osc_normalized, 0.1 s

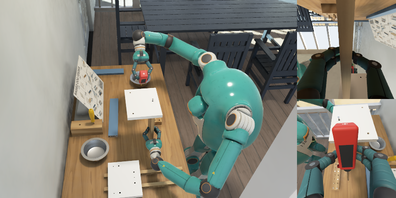R 436 -163 397, -4 73 -68, 100 5 -1, 35, tips 0 -26 144, 12 26 146, -12 26 146. L 401 10 143, 2 -100 1, 100 2 5, 11, tips 0 14 145, 12 -15 146, -12 -14 146. Base. Camera 568 958 1283, -11 -72 -68, -99 12 4

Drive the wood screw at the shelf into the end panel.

[-0.018, 0.066, 0.153, 0.111, -0.022, 0.036, 0.68, 0.000, 0.000, 0.000, 0.000, 0.000, 0.000, 0.000, 0.000, 0.000, 0.000, 0.000, 0.000, 0.000, 0.000, 0.000, 1.00, 0.000, 0.000, 0.000, 0.000, 0.000, 0.000, 0.000, 0.000, 0.000, 0.000, 0.000, 0.000]
